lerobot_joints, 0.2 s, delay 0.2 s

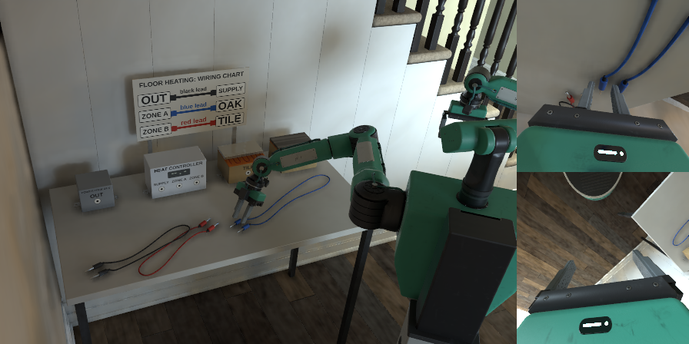R joints 120 17 -89 93 -60 98 -102, 502 6 393, 0 0 -100, 0 100 0, 110. L joints 88 6 110 104 -108 -51 53, 268 691 26, -45 23 -86, -47 -88 1, 32. Torso joints 608. Base. Camera -1143 284 1226, 80 20 -56, 28 -96 6
{"right_j1.pos": 120.5, "right_j2.pos": 17.3, "right_j3.pos": -89.4, "right_j4.pos": 93.2, "right_j5.pos": -60.3, "right_j6.pos": 97.6, "right_j7.pos": -101.9, "right_grip.pos": 100, "left_j1.pos": 87.8, "left_j2.pos": 5.8, "left_j3.pos": 109.6, "left_j4.pos": 103.9, "left_j5.pos": -108.2, "left_j6.pos": -51.3, "left_j7.pos": 53.2, "left_grip.pos": 29, "t1.pos": 608.2, "forward.pos": 0.0, "left.pos": 0.0, "turn_left.pos": 0.0}

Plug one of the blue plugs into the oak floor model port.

{"right_j1.pos": 120.5, "right_j2.pos": 17.3, "right_j3.pos": -89.4, "right_j4.pos": 93.2, "right_j5.pos": -60.3, "right_j6.pos": 97.6, "right_j7.pos": -101.9, "right_grip.pos": 100, "left_j1.pos": 87.1, "left_j2.pos": 6.0, "left_j3.pos": 110.1, "left_j4.pos": 103.4, "left_j5.pos": -107.8, "left_j6.pos": -51.1, "left_j7.pos": 53.4, "left_grip.pos": 0, "t1.pos": 608.2, "forward.pos": 0.0, "left.pos": 0.0, "turn_left.pos": 0.0}
